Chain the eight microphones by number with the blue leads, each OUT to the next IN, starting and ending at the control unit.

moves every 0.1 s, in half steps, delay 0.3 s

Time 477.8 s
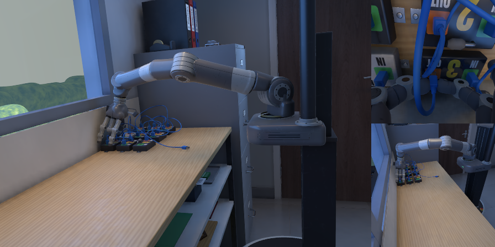C511 R406583621474597500473492404006t500485657i530597676m500514659r470594676e500504559

R500508500500500504500
R498506500
R500504500
hold
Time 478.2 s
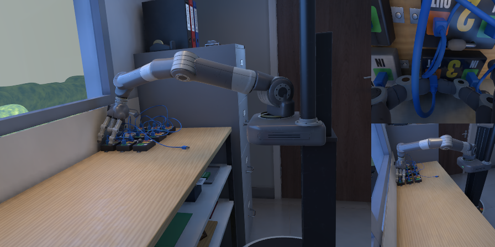C511 R406583621471596499473490404006t500485657i530597676m500514659r470594676e500503558

R498502500
R498500498
R498502498
R496500498
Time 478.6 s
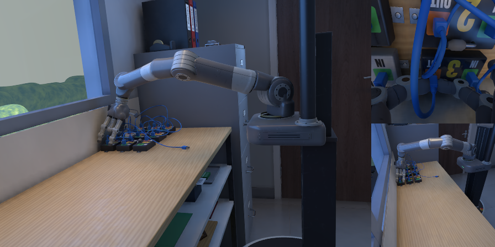C511 R406583621471596499473490404006t500485657i530597676m500514659r470594676e500503558

R496500500
R496502500
R496504498
R498506496
R498508496
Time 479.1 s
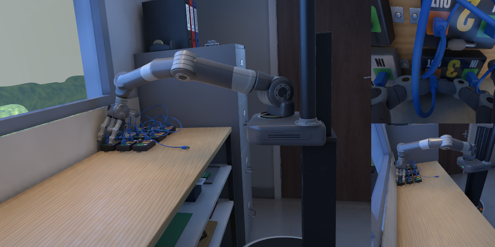C511 R406583621471596499473490404006t500485657i530597676m500514659r470594676e500503558

hold
R498510498
R498508498
R496506500
R496504500
hold
